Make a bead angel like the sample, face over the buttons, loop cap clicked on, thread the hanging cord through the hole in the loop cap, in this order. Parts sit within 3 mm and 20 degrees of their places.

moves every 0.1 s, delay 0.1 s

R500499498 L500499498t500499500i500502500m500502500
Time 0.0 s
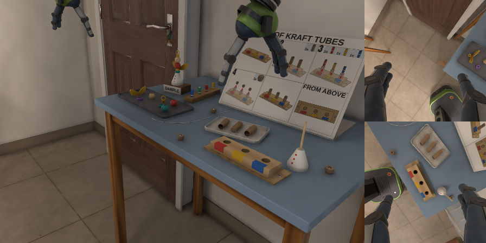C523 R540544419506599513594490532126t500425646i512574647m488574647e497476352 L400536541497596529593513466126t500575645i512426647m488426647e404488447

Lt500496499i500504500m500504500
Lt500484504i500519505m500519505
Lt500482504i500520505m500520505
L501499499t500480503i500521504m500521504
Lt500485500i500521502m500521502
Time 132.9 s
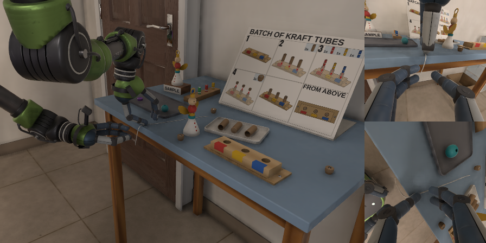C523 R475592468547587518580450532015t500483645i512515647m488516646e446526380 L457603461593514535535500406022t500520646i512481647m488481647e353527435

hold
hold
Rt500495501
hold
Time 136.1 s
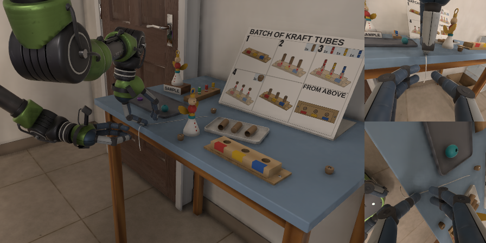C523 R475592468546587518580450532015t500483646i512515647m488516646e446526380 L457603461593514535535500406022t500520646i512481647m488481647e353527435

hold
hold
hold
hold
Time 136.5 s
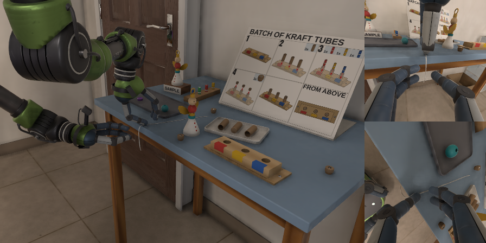C523 R475592468547587518580450532016t500483645i512515647m488516646e446526380 L457603461593514535535500406022t500520646i512481647m488481647e353527435

hold
hold
hold
Rt500496502
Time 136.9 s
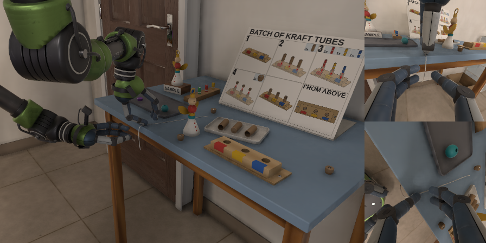C523 R475592468547587518580450532016t500483645i512515647m488516646e446526380 L457603461593514535535500406022t500520646i512481647m488481647e353527435

hold
hold
hold
hold
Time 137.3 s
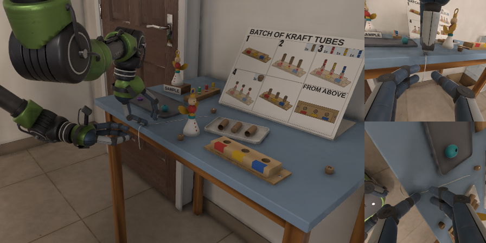C523 R475592468546587518580450532015t500483646i512515647m488516646e446526380 L457603461593514535535500406022t500520646i512481647m488481647e353527435

hold
L504505502
Rt500495501 L509511505
L514515509
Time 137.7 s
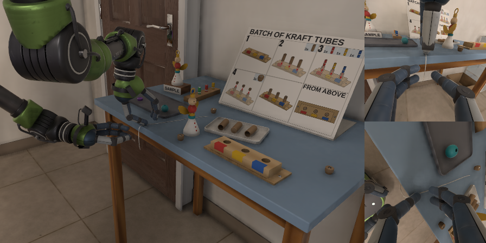C523 R475592468546587518580450532015t500483646i512515647m488516646e446526380 L458604461593514535535500406022t500520646i512481647m488481647e354527435

L516514511
L515510511
L513506509
hold
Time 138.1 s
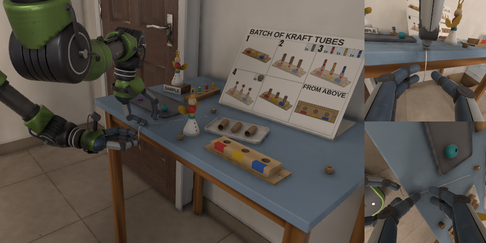C523 R475592469546587518580450532016t500483646i512515647m488516646e446526380 L464608463593514535535500406022t500520646i512481647m488481647e364528441

hold
Rt500496501
hold
hold
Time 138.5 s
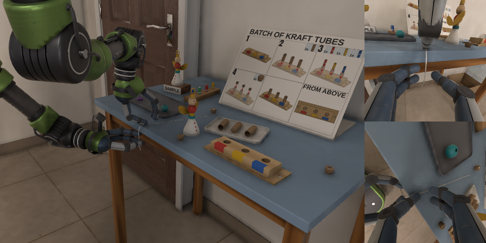C523 R475592468546587518580450532016t500483646i512515647m488516646e446526380 L466609464593514535535500406022t500520646i512481647m488481647e366529442

hold
hold
Lt500495500i500506500m500505500
hold
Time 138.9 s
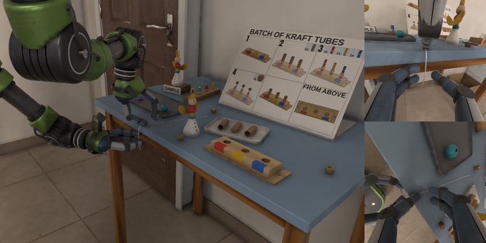C523 R475592468546587518580450532015t500483645i512515647m488516646e446526380 L466609464593514535535500406022t500520646i512481647m488481647e366529442

Lt500495500i500506500m500505500
Lt500495500i500506500m500506500
Lt500495500i500506500m500505500
Lt500495500i500506500m500506500
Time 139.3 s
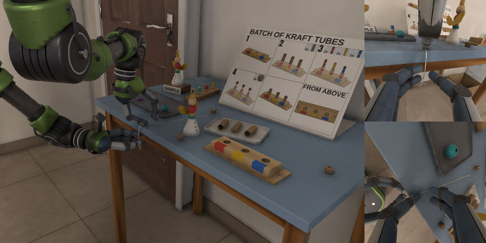C523 R475592468546587518580450532015t500483645i512515647m488516646e446526380 L466609464593514535535500406010t500514646i512487647m488487647e366529442

Lt500495500i500506500m500506500
Lt500495500m500506500
Lt500498499i500503499m500502499
Lt500494498i500505498m500504498
